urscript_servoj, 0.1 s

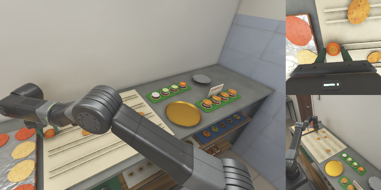R joints -44 70 25 0 85 45, 636 475 35, 0 0 -100, 0 -100 0, 49. Torso joints 411. Base. Camera 44 319 601, 69 -41 -60, -49 -87 3
servoj([-0.7758, 1.2269, 0.4349, 0.0016, 1.4793, 0.7781])
rq_move(141)
set_torso([0.411])
set_base([0.000, 0.000, 0.0000])

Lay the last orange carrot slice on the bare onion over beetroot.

servoj([-0.7677, 1.1914, 0.4529, 0.0017, 1.4964, 0.7702])
rq_move(146)
